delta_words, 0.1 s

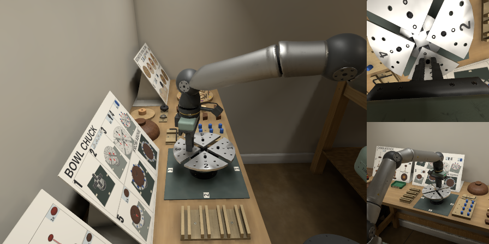R 11 451 625, 0 100 0, -23 0 -97, 14. Base. Camera 556, -1 50 87, 100 2 0

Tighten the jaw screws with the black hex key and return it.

R up 11 away 3 ccw 5 B500500500
